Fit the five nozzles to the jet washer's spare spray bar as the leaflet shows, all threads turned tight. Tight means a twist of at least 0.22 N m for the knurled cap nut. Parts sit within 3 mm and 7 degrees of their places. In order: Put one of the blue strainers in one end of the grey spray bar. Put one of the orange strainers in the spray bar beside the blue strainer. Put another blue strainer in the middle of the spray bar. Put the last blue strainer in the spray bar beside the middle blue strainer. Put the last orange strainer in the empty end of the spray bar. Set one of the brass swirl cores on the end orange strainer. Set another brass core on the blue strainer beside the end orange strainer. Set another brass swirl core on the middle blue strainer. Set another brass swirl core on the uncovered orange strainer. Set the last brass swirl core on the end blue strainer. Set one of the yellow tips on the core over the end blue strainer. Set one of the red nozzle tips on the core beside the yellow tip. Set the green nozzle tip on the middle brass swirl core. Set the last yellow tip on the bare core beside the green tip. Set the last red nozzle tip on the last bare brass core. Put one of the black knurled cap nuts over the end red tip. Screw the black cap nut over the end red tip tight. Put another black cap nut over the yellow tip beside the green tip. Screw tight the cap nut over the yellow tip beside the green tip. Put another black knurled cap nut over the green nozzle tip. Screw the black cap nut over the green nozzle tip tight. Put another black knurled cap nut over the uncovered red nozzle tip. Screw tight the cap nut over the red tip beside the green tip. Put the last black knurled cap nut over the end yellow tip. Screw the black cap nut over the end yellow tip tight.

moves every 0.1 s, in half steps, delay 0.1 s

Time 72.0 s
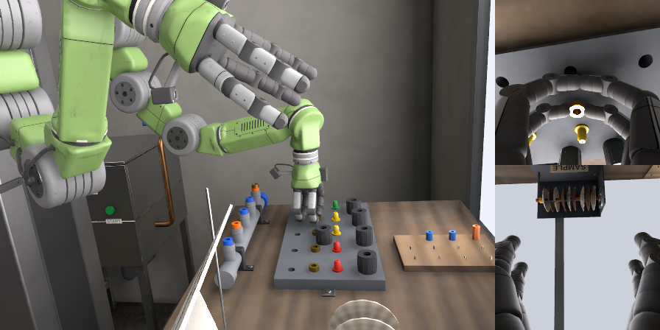C515 R511508357580557483521500598126t518426647i518574647m482574647r482426647e426533400 L529599484501600500537500593000t518508630i518496630m482485630r482515630e456543508

L498472501
L496466501
L486456503
L474448506t500497499i500505498m500504498r500496498
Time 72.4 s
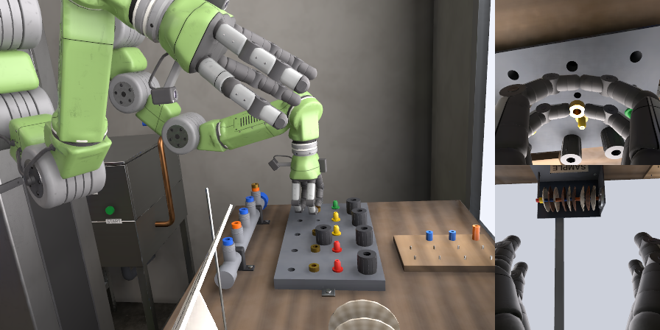C515 R511508357580557483521500598126t518426647i518574647m482574647r482426647e426533400 L528592484501600500537500593000t518508630i518496630m482485630r482515630e455542508

L449450511t500500499i500501499m500501499r500499499
L422456515i500501499
L400464520t500500499
L391474523
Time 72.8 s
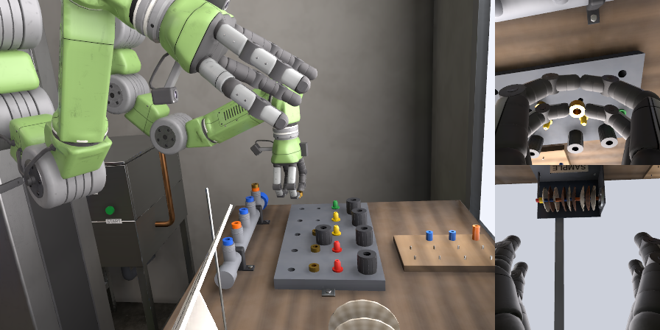C515 R511508357580557483521500598126t518426647i518574647m482574647r482426647e426533400 L514583486501600500537500593000t518509630i518496630m482484630r482516630e443543512

L397486521
L408494519
L427500516
L442504512
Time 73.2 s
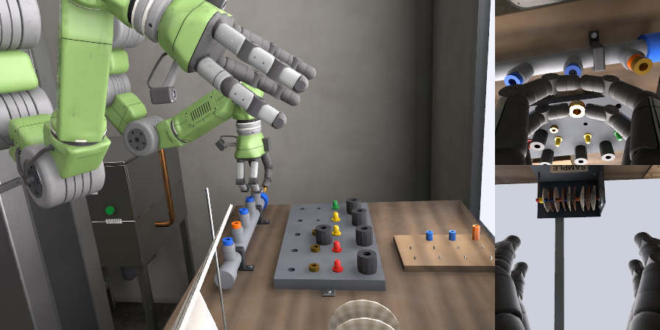C515 R511508357580557483521500598126t518426647i518574647m482574647r482426647e426533400 L496580490502600500537500593000t518509630i518496630m482484630r482516630e429543516

L461506509
L476506505t500498500i500502499
hold
L496502501
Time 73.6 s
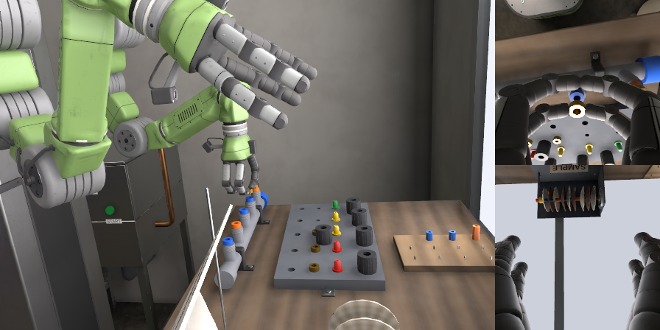C515 R511508357580557483521500598126t518426647i518574647m482574647r482426647e426533400 L489582491501600500537500593000t518509630i518496630m482484630r482516630e421544519

hold
hold
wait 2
L498502501
L497504503
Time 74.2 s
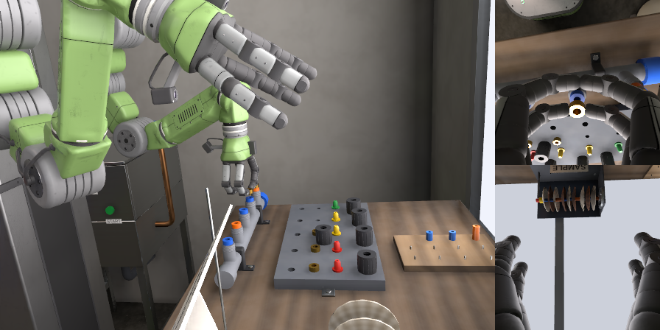C515 R511508357580557483521500598126t518426647i518574647m482574647r482426647e426533400 L489582491500600500537500593000t518508630i518495630m482484630r482516630e421544519

L497506503
L498508501
L498508501
L498506501
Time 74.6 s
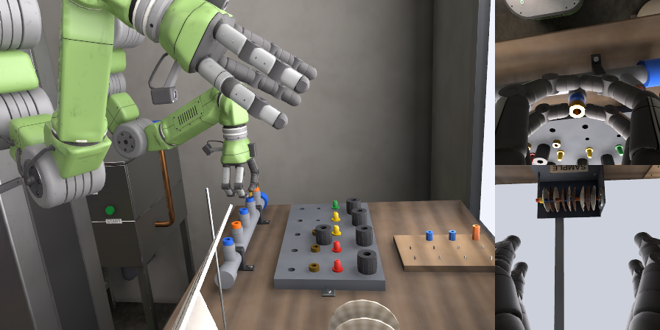C515 R511508357580557483521500598126t518426647i518574647m482574647r482426647e426533400 L489584492500600500537500593000t518508630i518495630m482484630r482516630e421545519

L498506501
L499506503
hold
hold
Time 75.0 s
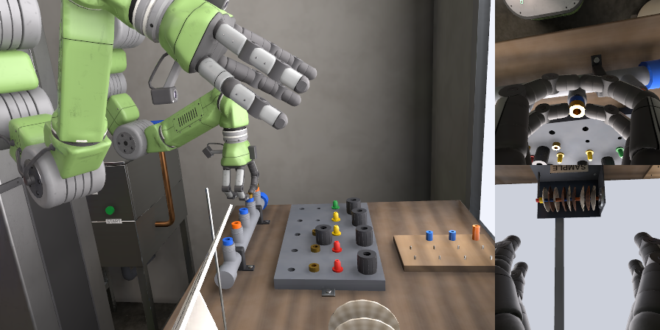C515 R511508357580557483521500598126t518426647i518574647m482574647r482426647e426533400 L489585492500600500537500593000t518508630i518495630m482484630r482516630e421545520

L498500501
hold
hold
Lt500499499
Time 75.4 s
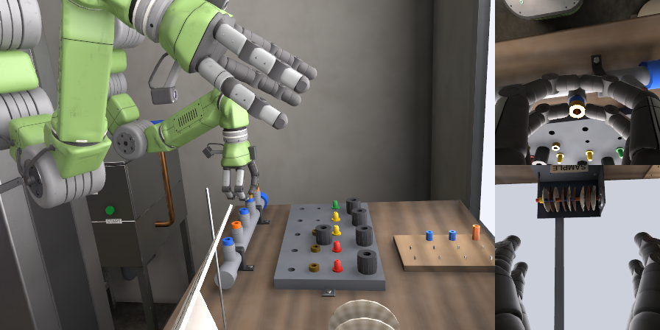C515 R511508357580557483521500598126t518426647i518574647m482574647r482426647e426533400 L489585492500600500537500593000t518508630i518495630m482484630r482516630e421546520

hold
Lt500500499i500501499
L498498501500498500500t500507501i500493500m500497500r500503500
Lt500515501i500482501m500491501r500509501
L498500501500500500500t500517501i500478501m500489501r500511501
Lt500512500
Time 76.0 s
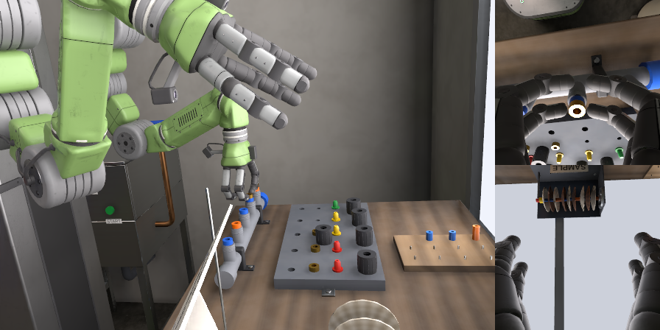C515 R511508357580557483521500598126t518426647i518574647m482574647r482426647e426533400 L489585492500600500536500593026t518522631i518481631m482477630r482523630e421545520

hold
L499498503
L499496503
L498490501
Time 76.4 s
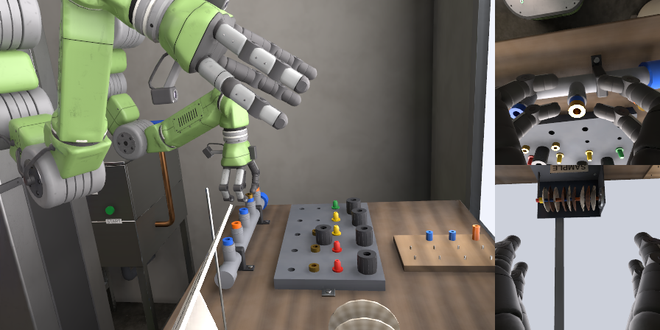C515 R511508357580557483521500598126t518426647i518574647m482574647r482426647e426533400 L489585492500600500536500593040t518528631i518473631m482473631r482527631e421545520

L500480500
L507476495500502500500
Re500502500 L524480484500508500500e528478489
L544490470500514500500
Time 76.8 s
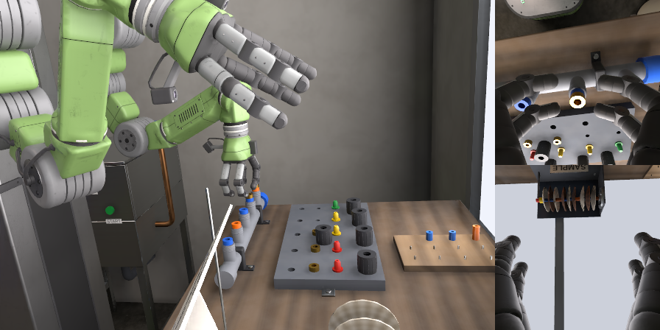C515 R511508357580557483521500598126t518426647i518574647m482574647r482426647e426533400 L491581490500600500539500592040t518528631i518472631m482473631r482527631e424542518

L565496457500518500500
L580502447500522500500
L592506438499522498500
L597512436499522498500
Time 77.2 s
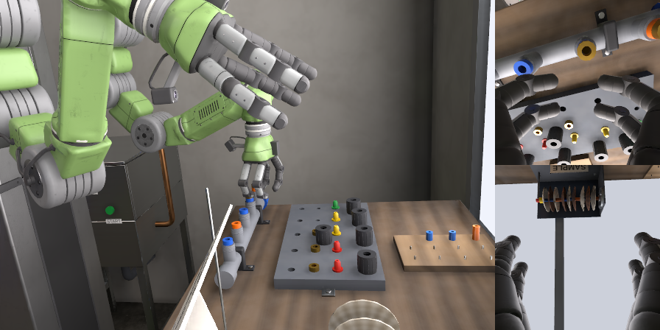C515 R511508357580557483521500598126t518426647i518574647m482574647r482426647e426533400 L508581479499600501552500586040t518528631i518472631m482473631r482527631e441540510

L591520441497524499500
L575526449497524499500
L556530461499522496500
L535530475499520496500
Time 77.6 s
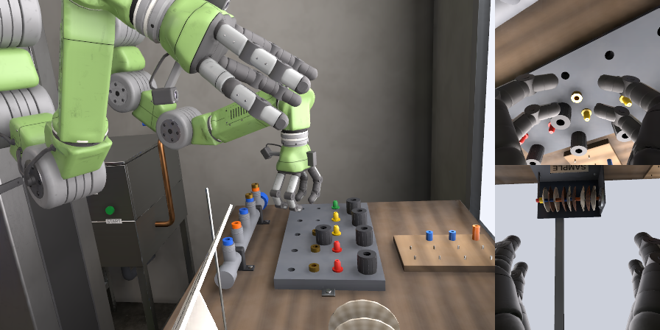C515 R511509357580557483521500598126t518426647i518574647m482574647r482426647e426533400 L524587468499600501565500576040t518528631i518472631m482473631r482527631e457537501

L517528489497518497500
L506518498497512499500
L501508502499506498500
hold
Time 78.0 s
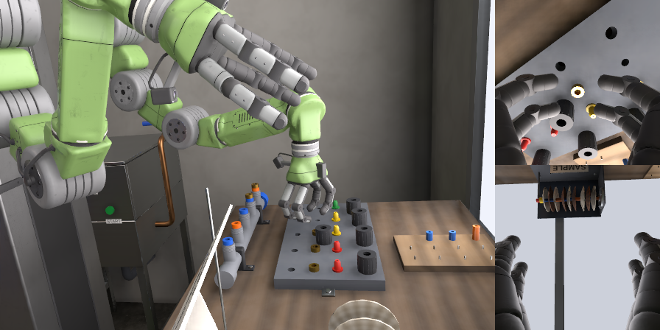C515 R511508357580557483521500598126t518426647i518574647m482574647r482426647e426533400 L527591466500600500572500569040t518528631i518472631m482473631r482527631e459537500

hold
hold
L499512503t500493500i500505500m500505500r500495500
L497526503
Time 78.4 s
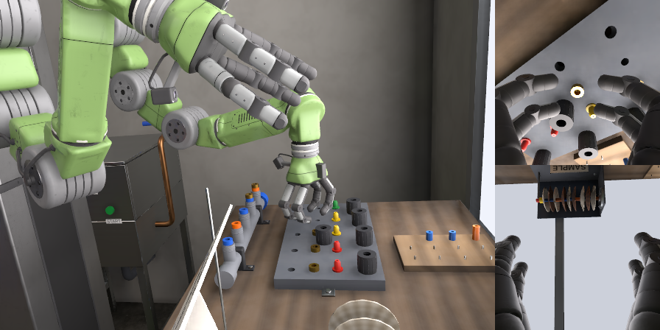C515 R511508357580557483521500598126t518426647i518574647m482574647r482426647e426533400 L527592466500600500572500569037t518526631i518473631m482474631r482526631e458538501

L497532503i500505500m500505500r500495500
L499532503i500505500m500505500r500495500
L499528503t500499500i500505500m500505500r500495500
L497522503t500498500i500505500m500505500r500495500
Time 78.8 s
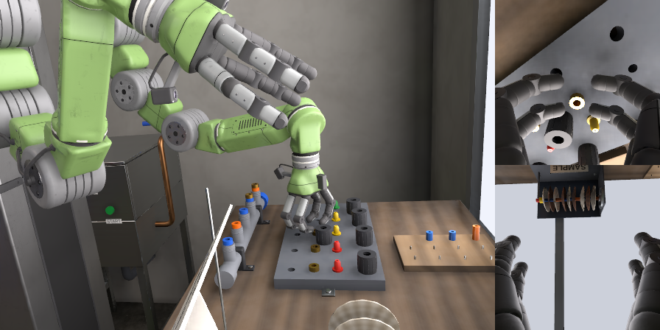C515 R511508357580557483521500598126t518426647i518574647m482574647r482426647e426533400 L527599466500600500572500569025t518521631i518480631m482480631r482520631e458540501

L498512501t500497500i500505500m500505500r500495500
L498506501t500496500i500505500m500505500r500495500
Lt500496500i500505500m500505500r500495500
Lt500496500i500505500m500499500r500501500
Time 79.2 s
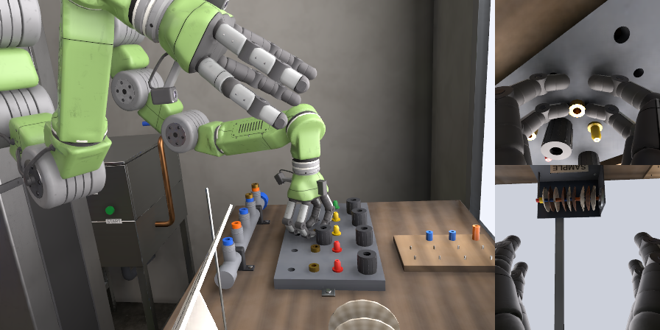C515 R511508357580557483521500598126t518426647i518574647m482574647r482426647e426533400 L527601466500600500572500569016t518517631i518485631m482484631r482516631e458540501

Lt500496500i500505500m500499500r500501500
Lt500496500i500505500
Lt500496500i500505500
Lt500496500i500505500
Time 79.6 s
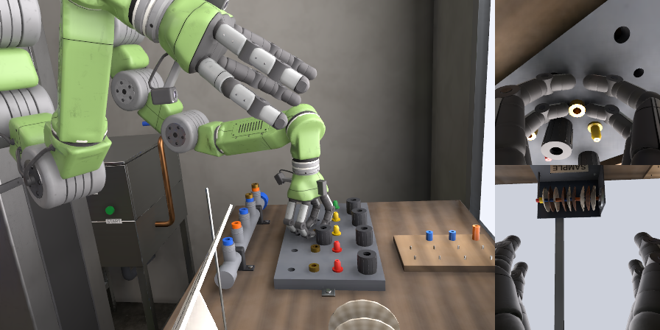C515 R511508357580557483521500598126t518426647i518574647m482574647r482426647e426533400 L527601466500600500572500569004t518512631i518492631m482483631r482517631e458540501

Lt500496500i500504500
Lt500496500i500503500
Lt500497500
Lt500496500
Lt500500499i500502499m500502499r500498499
Lt500499498i500505497m500505498r500495498
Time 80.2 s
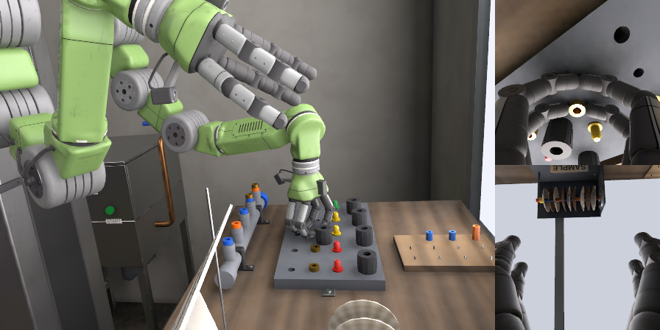C515 R511508357580557483521500598126t518426647i518574647m482574647r482426647e426533400 L527601466500600500572500569000t518507631i518494631m482483631r482517631e458540501

Lt500497497i500508495m500508496r500492496
Lt500496497i500509495m500509496r500491496
Lm500508496r500492496
hold
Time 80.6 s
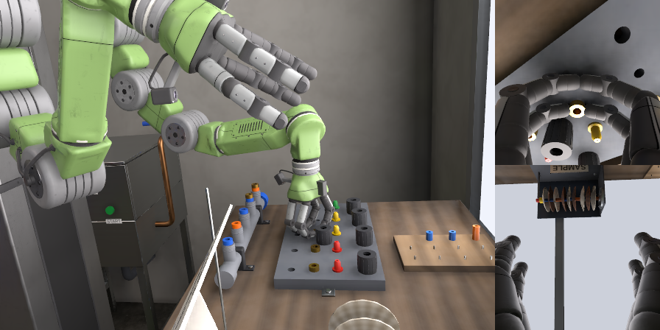C515 R511508357580557483521500598126t518426647i518574647m482574647r482426647e426533400 L527601466500600500572500569000t518508630i518496630m482485630r482515630e458540501

hold
L499498503
L499494503
L499490503
L498484501
L498478501
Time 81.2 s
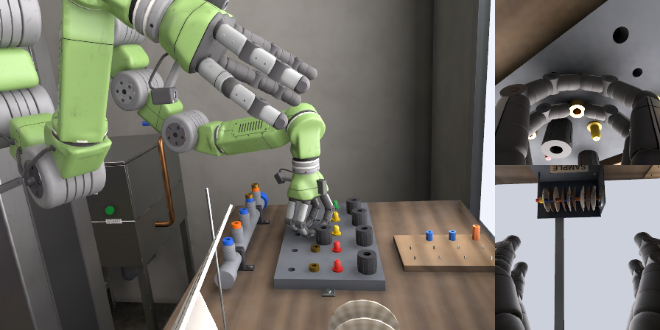C515 R511508357580557483521500598126t518426647i518574647m482574647r482426647e426533400 L527600466500600500572500569000t518508630i518496630m482485630r482515630e458540501

L498472501
L496466501
L487456505
L474448506
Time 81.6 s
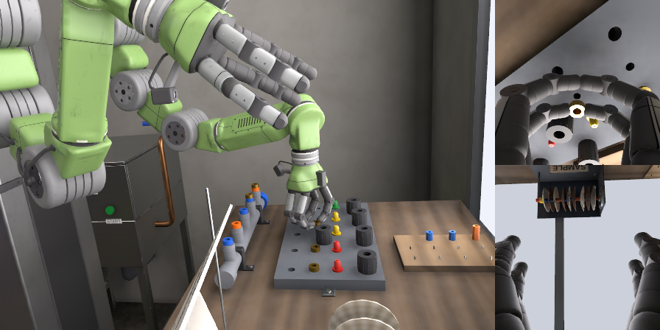C515 R511508357580557483521500598126t518426647i518574647m482574647r482426647e426533400 L526594466500600500572500569000t518508630i518496630m482485630r482515630e457539501

L447450512t500499499i500502499m500502499r500498499
L423454517t500500499i500501499
L400464520
L390474521
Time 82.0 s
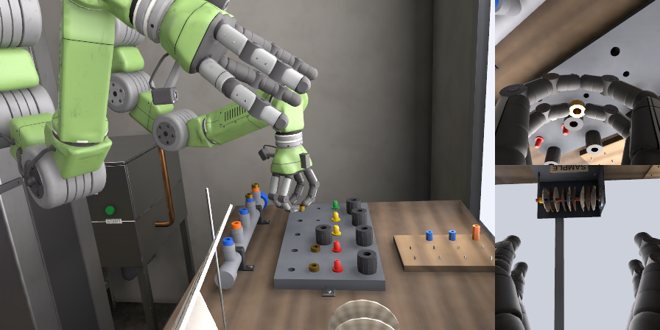C515 R511509357580557483521500598126t518426647i518574647m482574647r482426647e426533400 L514583469501600500572500569000t518509630i518496630m482484630r482516630e445540506

L395486522
L408494519
L427500516t500499500
L442504512
